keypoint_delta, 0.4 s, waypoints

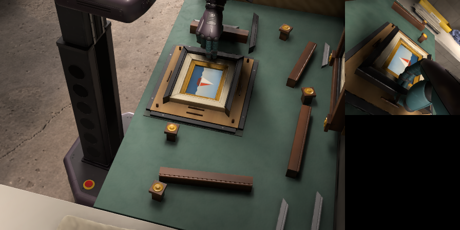R 135 991 1137, 0 100 -3, -27 -3 -96, 15, tips 15 31 124, 24 60 125, 7 60 125, -10 42 56, -22 42 51. Base. Camera 1043, 0 75 66, 100 0 0

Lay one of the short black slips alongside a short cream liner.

R500504500501500505499499496t500496500i500503500m500503500r500499500l501500500 B500500500
